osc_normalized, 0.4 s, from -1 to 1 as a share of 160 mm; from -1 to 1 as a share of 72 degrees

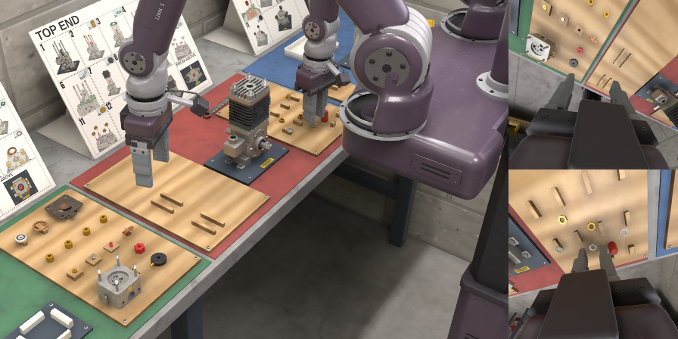R 389 -190 905, 0 0 -100, -17 -99 0, 25. L 422 317 1035, 0 0 -100, 34 -94 0, 68. Base. Camera -291 1036 1771, 46 -66 -59, -82 -58 2

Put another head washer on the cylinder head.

[0.004, 0.004, -0.047, 0.000, 0.000, 0.000, 0.47, 0.000, 0.000, 0.000, 0.000, 0.000, 0.000, -0.44, 0.000, 0.000, 0.000]
